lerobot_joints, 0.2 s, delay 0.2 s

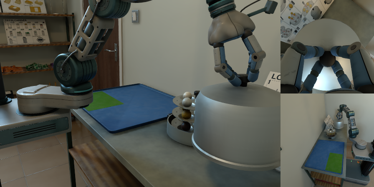R joints 45 18 28 58 -6 71 133, 446 -588 1120, 21 -33 -92, -96 11 -26, 29, tips 0 -23 156, 24 0 157, 0 26 157, -25 0 157. Torso joints 582. Base. Camera -79 -905 1243, 54 79 -29, 83 -56 1
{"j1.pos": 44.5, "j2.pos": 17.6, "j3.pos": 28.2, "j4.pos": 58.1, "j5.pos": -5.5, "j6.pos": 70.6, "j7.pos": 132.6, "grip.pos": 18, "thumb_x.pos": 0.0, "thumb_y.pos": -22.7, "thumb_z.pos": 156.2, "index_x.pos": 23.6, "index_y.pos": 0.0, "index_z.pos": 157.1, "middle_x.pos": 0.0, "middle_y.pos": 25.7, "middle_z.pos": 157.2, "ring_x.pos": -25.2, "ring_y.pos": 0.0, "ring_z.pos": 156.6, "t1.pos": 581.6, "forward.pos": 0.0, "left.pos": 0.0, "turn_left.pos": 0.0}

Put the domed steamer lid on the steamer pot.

{"j1.pos": 43.7, "j2.pos": 11.1, "j3.pos": 21.2, "j4.pos": 56.6, "j5.pos": -10.7, "j6.pos": 79.9, "j7.pos": 138.0, "grip.pos": 9, "thumb_x.pos": 0.0, "thumb_y.pos": -0.8, "thumb_z.pos": 144.0, "index_x.pos": -10.6, "index_y.pos": 0.0, "index_z.pos": 135.5, "middle_x.pos": 0.0, "middle_y.pos": -10.8, "middle_z.pos": 134.4, "ring_x.pos": 8.1, "ring_y.pos": 0.0, "ring_z.pos": 136.1, "t1.pos": 581.8, "forward.pos": -0.1, "left.pos": 0.0, "turn_left.pos": 0.0}
